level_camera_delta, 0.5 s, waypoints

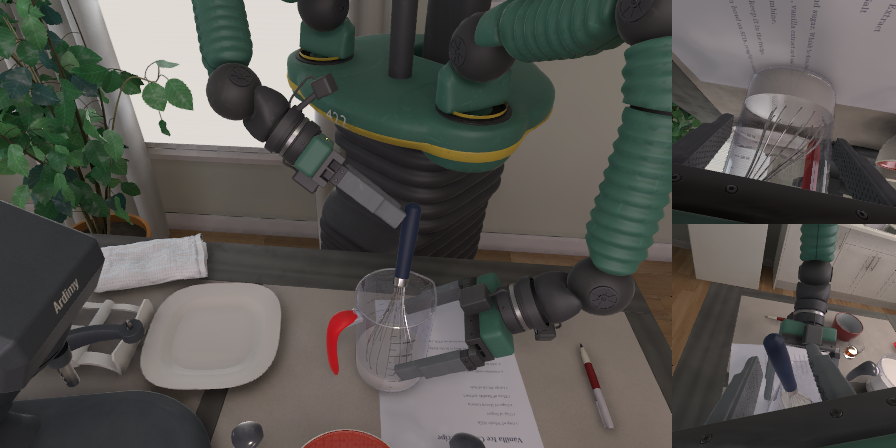R 71 390 528, 79 55 -26, -1 -41 -91, 51. L 99 561 451, -82 55 15, -18 0 -98, 110. Camera 631, -1 61 79, 100 1 0

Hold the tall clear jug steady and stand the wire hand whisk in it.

R449436517500500500500 L517487497500500500500
